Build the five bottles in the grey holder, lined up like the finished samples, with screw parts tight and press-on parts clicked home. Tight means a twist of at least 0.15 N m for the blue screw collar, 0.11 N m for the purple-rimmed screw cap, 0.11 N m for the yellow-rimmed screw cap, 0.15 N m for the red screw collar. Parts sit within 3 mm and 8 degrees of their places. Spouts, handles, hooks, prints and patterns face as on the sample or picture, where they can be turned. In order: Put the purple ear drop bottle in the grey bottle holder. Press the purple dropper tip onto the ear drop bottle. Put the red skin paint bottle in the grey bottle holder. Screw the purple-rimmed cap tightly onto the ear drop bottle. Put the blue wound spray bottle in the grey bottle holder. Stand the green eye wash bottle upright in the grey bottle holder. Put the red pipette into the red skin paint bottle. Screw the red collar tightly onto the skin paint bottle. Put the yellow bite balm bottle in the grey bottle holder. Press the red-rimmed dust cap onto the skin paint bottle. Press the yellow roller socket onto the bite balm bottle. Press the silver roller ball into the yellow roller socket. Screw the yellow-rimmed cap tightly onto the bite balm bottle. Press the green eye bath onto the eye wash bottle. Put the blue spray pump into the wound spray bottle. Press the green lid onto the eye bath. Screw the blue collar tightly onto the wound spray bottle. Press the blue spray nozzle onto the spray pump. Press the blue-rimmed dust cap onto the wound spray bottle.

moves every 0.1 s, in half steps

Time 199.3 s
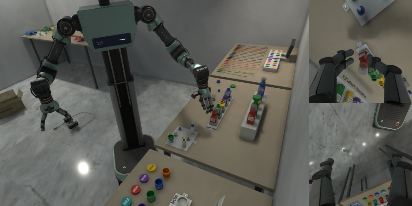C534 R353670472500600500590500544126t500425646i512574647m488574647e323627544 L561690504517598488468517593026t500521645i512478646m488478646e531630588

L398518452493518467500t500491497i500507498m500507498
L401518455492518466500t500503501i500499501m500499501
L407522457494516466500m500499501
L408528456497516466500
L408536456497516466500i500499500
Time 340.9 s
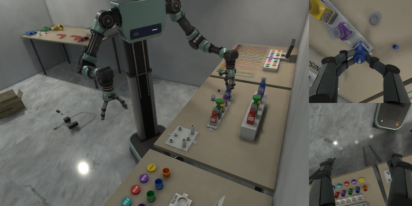C534 R429671491500600500576500565126t500425646i512574647m488574647e382627553 L619698580501600495492505600019t500518645i512482646m488482646e571630646

L503502503500606500500
L501502501501606501500
L501502501500604500500
L501502501500606500500
L501500501500606500500
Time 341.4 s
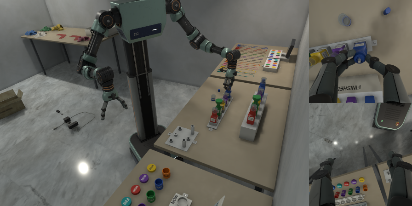C534 R429671491500600500576500565126t500425646i512574647m488574647e382627553 L619698579497600496578505563019t500518645i512482646m488482646e572630644

L500502500500606500500
L500502500500606500500
L500500500500606500500
L500502500500604500500
L497502500500604500500
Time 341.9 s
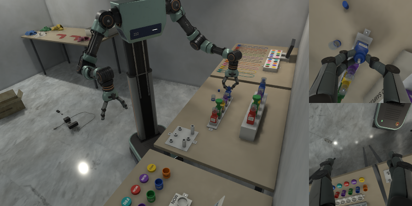C534 R429671491500600500576500565126t500425646i512574647m488574647e382627553 L619698579495600501596505471019t500518645i512482646m488482646e572630640

L497500500500588500500
L499500501500568500500t500486495i500512496m500512496
L499502501500538500500t500495499i500504499m500504499
Lt500501500i500499500m500499500
L499500501500502500500t500502500i500498500m500498500
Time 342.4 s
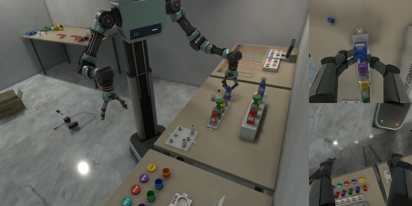C534 R429671491500600500576500565126t500425646i512574647m488574647e382627553 L619698579496600503576505435022t500520645i512480646m488480646e572630638

Lt500503500i500497500m500497500
L500500503t500503500i500497500m500496500
Li500497500m500497500
Lt500502500
Lt500502500i500498500m500499500
Lt500502500m500499500
Lt500502500
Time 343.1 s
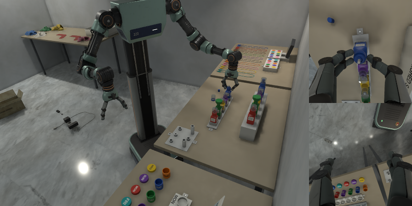C534 R429670491500600500576500565126t500425646i512574647m488574647e382627553 L619698579496600503576505435032t500525645i512476646m488476646e572630639

Lm500499500
L499496501500496500500
L499494501500472500500
L500496503500446500500
L500498506500418500500
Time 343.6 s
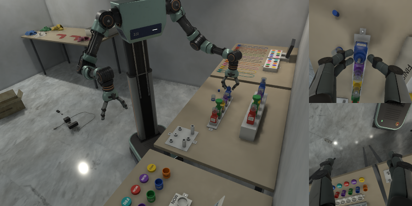C534 R429671491500600500576500565126t500425646i512574647m488574647e382627553 L619698579495600502591505458033t500526645i512476646m488476646e572630639

L500498506500400500500
L499498504499390499500
L499498504500388500500
L499498504500390500500
L499498504500386500500
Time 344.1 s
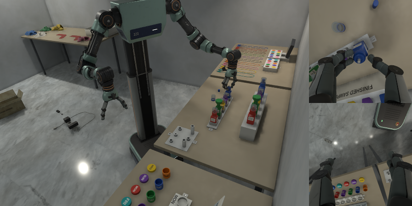C534 R429670491500600500576500565126t500425646i512574647m488574647e382627553 L619698580496600497589505545033t500526645i512476646m488475646e572630643

L496498504500388500500
L496498504500390500500
L497498503500388500500
L497498503500390500500
L496500501500390500500
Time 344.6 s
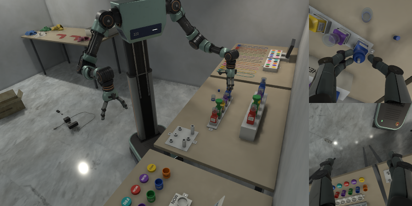C534 R429670491500600500576500565126t500425646i512574647m488574647e382627553 L619698580500600496507504600033t500526645i512476646m488475646e571630646

L494500500500388500500
L496498499500386500500
L497498500500388500500
L497498500500390500500
L497498500500390500500
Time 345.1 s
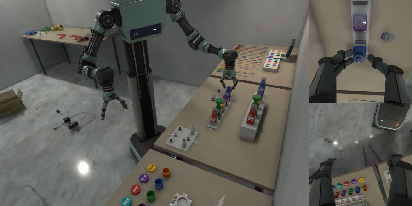C534 R429671491500600500576500565126t500425646i512574647m488574647e382627553 L618698580504600499413504548033t500526645i512476646m488475646e569631645

L499498499500390500500
L499498499500390500500
L499498499500388500500
L499498499500388500500
L500498500500388500500
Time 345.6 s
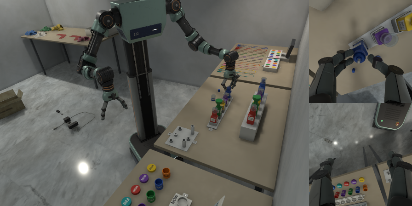C534 R429671491500600500576500565126t500425646i512574647m488574647e382627553 L618698579503600503414504450033t500526645i512476646m488475646e569632641

L500498500500390500500
L503498500501390499500
L503498500501390499500
L501498501500386500500
L501498501500394500500t500497500i500503500m500503500
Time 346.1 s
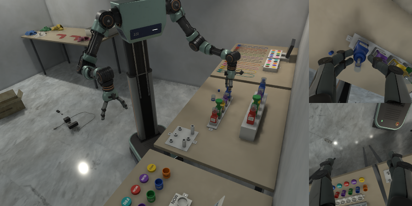C534 R429671491500600500576500565126t500425646i512574647m488574647e382627553 L619698579499600505498505400033t500526645i512476646m488475646e570631638

L503498503500408500500t500495500
L501498501500428500500t500495499i500504500m500504500
L500498503499458499500t500498500
L499498501t500496500i500504500m500504500
Lt500497501i500504501m500504501
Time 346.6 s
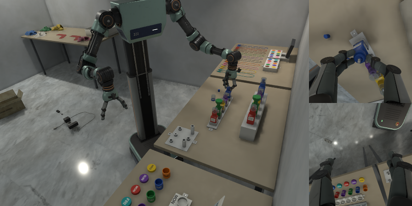C534 R429671491500600500576500565126t500425646i512574647m488574647e382627553 L619698579498600504540504409023t500521645i512480646m488480646e571630639

Lt500501500i500504500m500504500
Lt500495498i500504499m500504499
Lt500486494i500509496m500509496
Lt500478491i500514494m500514494
hold
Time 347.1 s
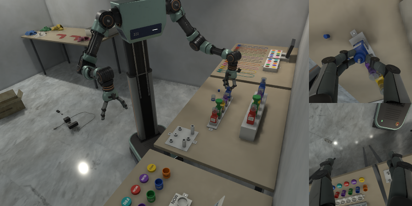C534 R429671491500600500576500565126t500425646i512574647m488574647e382627553 L619698579498600504540504408020t500519645i512482646m488482646e571630639

L499498501500510500500i500515494m500515494
L497498503500534500500
L497498503500564500500
L496498501500590500500
L496498501500602500500
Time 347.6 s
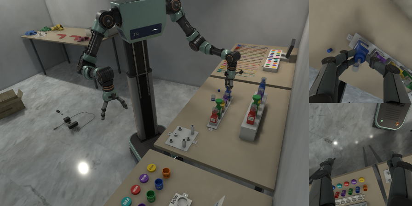C534 R429671491500600500576500565126t500425646i512574647m488574647e382627553 L618698578500600504488504401019t500519645i512482646m488482646e570631639

L497498503500608500500
L497498503500610500500
L496498504500612500500
L496498504500614500500
L499498504500610500500
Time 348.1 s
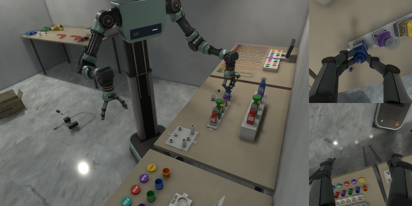C534 R429671491500600500576500565126t500425646i512574647m488574647e382627553 L618698579504600503414505449019t500519645i512482646m488482646e569632641

L499498504500612500500
L499500504499612501500
L499500504499612501500
L500498506500612500500
L500498506500612500500
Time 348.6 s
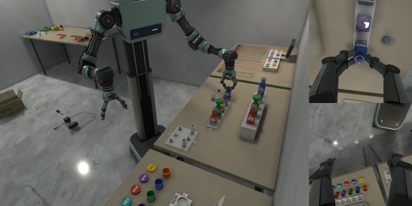C534 R429671491500600500576500565126t500425646i512574647m488574647e382627553 L618698580504600498417504556019t500519645i512482646m488482646e569631645

L501498504500612500500
L501498504500610500500
L501498504500612500500
L501498501500612500500
L501498501500614500500
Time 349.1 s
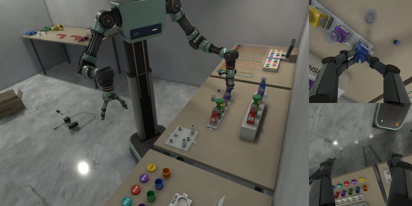C534 R429670491500600500576500565126t500425646i512574647m488574647e382627553 L619698580501600496496504600019t500519645i512482646m488482646e571630646

L501498501500610500500
L503498500500612500500
L503498500500614500500
L501498499500614500500
L500498500500612500500
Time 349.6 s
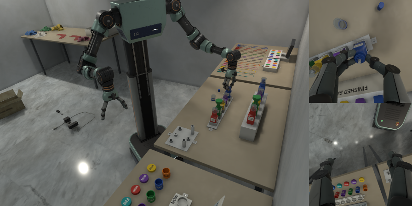C534 R429671491500600500576500565126t500425646i512574647m488574647e382627553 L619698580497600497583505556019t500519645i512482646m488482646e572630643

L499498499500612500500
L499498499500612500500
L499498499500610500500
L497500500500604500500
L497500500500588500500
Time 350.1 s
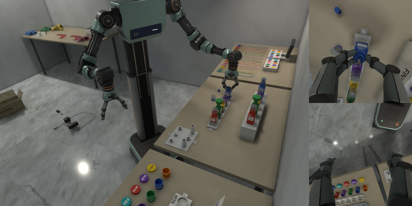C534 R429671491500600500576500565126t500425646i512574647m488574647e382627553 L619699579496600502588505452019t500519645i512482646m488482646e572630639

L497498500500564500500t500488496i500509497m500509497
L499498501500532500500t500498500i500502500m500502500
Lt500501500i500499500m500499500
Lt500502500i500498500m500498500
L499498501500500500500t500503499i500497499m500497499
Lt500503500i500497500m500497500
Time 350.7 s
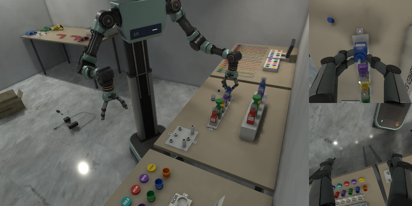C534 R429671491500600500576500565126t500425646i512574647m488574647e382627553 L619698579496600503576505435025t500522645i512480646m488480646e571630638

Li500497500m500497500
Lt500502500i500497500m500497500
Lt500502500
Li500498500m500498500
L500498503500490500500
L500498503500466500500m500499501
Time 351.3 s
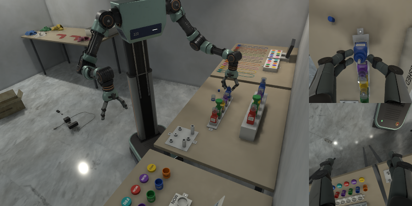C534 R429671491500600500576500565126t500425646i512574647m488574647e382627553 L619698579496600503580505440032t500525645i512475646m488476646e571630638

L500498503499436499500
L500498506499412499500
L500498506500396500500
L500498506500390500500
L499498504500388500500t500501501
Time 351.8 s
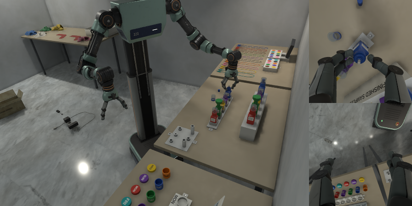C534 R429670491500600500576500565126t500425646i512574647m488574647e382627553 L619698579496600499599504513033t500525645i512475646m488475647e572630641

L497498503500390500500
L497498503500388500500
L497498506500390500500
L496498504500390500500
L497498503500386500500
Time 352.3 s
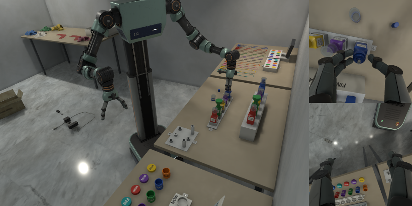C534 R429670491500600500576500565126t500425646i512574647m488574647e382627553 L619698580499600496531504595034t500526646i512475646m488475647e571630645

L496498501500388500500
L496498501500388500500
L496498501500388500500
L497498500500390500500
L496498499500388500500
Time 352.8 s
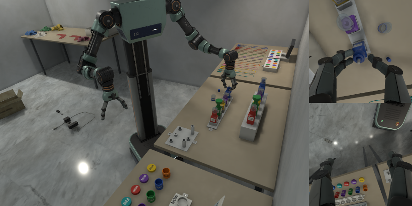C534 R429671491500600500576500565126t500425646i512574647m488574647e382627553 L618698580503600497435504576034t500526646i512475646m488475647e570631645

L496498499499390499500
L497498500499388499500
L500498500500388500500
L501498499500388500500
L499500499500388500500
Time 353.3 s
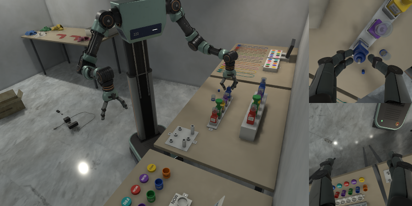C534 R429671491500600500576500565126t500425646i512574647m488574647e382627553 L618698579504600501402505483034t500526646i512475646m488475647e569632643

L499498499500388500500
L499498499500388500500
L500498500500390500500
L503498500500388500500
L503498500500390500500
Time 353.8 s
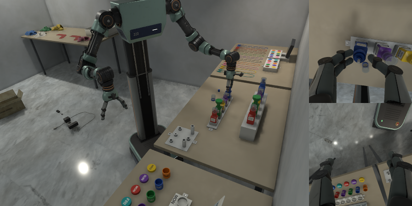C534 R429671491500600500576500565126t500425646i512574647m488574647e382627553 L618698579501600504465504407034t500526646i512475646m488475647e569631639

L501498501500388500500
L503498503500398500500t500494500i500506501m500506500
L503498503500412500500i500509501
L500498503500438500500t500494499i500504500
L499498501500468500500t500494500i500506500m500506500
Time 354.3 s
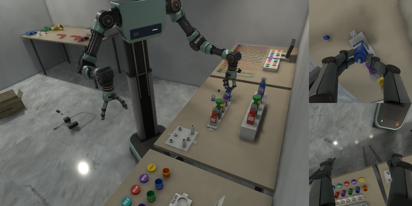C534 R429671491500600500576500565126t500425646i512574647m488574647e382627553 L619698579497600504539505408024t500521646i512480647m488480647e571630638

Lt500494498i500504498m500504498
Lt500489496i500509497m500508497
Lt500484493i500513495m500512495
hold
Lt500484493i500514495m500513495
L499498501500510500500
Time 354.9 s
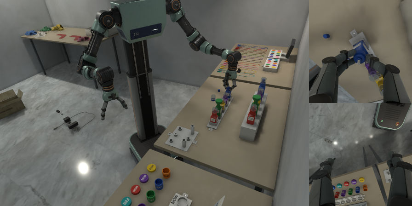C534 R429671491500600500576500565126t500425646i512574647m488574647e382627553 L619698579497600504541505409020t500519645i512482647m488482646e571630638

L499498501500536500500t500483494i500515495
L497498503500564500500t500483493m500514495
L496498501500588500500
L496498501500606500500t500482492
L497498503499610499500i500516494
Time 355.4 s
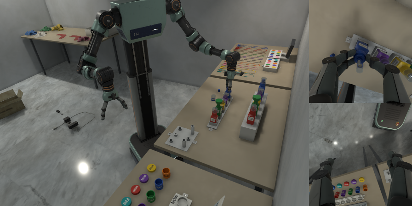C534 R429671491500600500576500565126t500425646i512574647m488574647e382627553 L618699579501600505468505405020t500519645i512482647m488482646e570631638

L496498504499612499500t500481492m500515495
L496498504500610500500t500480492i500517494
L497498503500610500500t500480491i500517493m500516494
L499498504500610500500
L499498504500610500500
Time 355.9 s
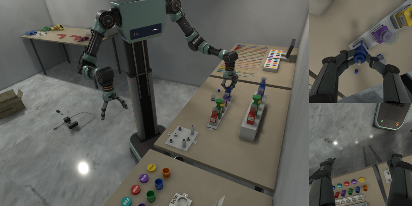C534 R429671491500600500576500565126t500425646i512574647m488574647e382627553 L618699579505600502403505478019t500519645i512482646m488482646e568632642

L499498504500610500500
L499498504499610501500
L500500506500612500500
L500500506500610500500
L501498504500614500500
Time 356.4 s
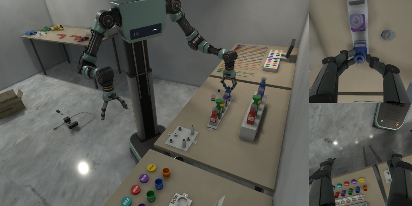C534 R429670491500600500576500565126t500425646i512574647m488574647e382627553 L618699580504600497430505571019t500519645i512482646m488482646e569631645

L501498504500614500500
L500498503500614500500
L501498501500612500500
L503498500500612500500
L501498501500610500500
